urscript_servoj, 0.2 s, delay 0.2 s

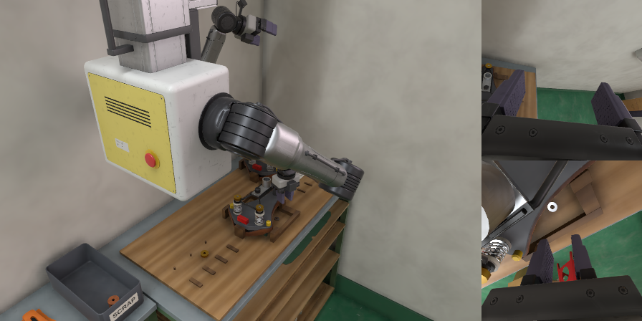R joints 51 22 -86 83 55 -75 -4, 478 -80 134, 0 0 -100, 92 -38 0, 28. L joints 59 13 -17 109 34 -90 43, 624 128 691, 82 -42 -39, -20 -85 49, 94. Torso joints 634. Base. Camera -518 -653 972, 68 53 -51, 61 -79 -1
servoj([0.8884, 0.3904, -1.5025, 1.4468, 0.9600, -1.3083, -0.0644]) # right
rq_move(178) # right
servoj([1.0312, 0.2211, -0.2945, 1.8974, 0.5897, -1.5749, 0.7516]) # left
rq_move(0) # left
set_torso([0.634])
set_base([0.000, 0.000, 0.0000])

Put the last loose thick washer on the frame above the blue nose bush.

servoj([0.8870, 0.3536, -1.5773, 1.3401, 0.9760, -1.2087, -0.3904]) # right
